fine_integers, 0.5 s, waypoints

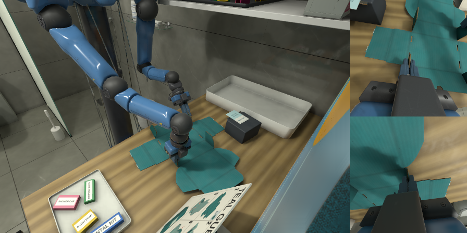R 627 -43 50, -16 2 -99, -12 -99 0, 6. L 448 190 61, 70 -8 -71, -12 -99 0, 7. Base. Camera 1010 -358 668, -61 50 -62, 63 77 0
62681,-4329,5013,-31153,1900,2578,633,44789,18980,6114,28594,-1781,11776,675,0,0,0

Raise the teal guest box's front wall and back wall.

60925,-4137,6229,-31324,1924,-2131,397,47273,18643,6184,30250,-1911,7042,501,-15,-16,0
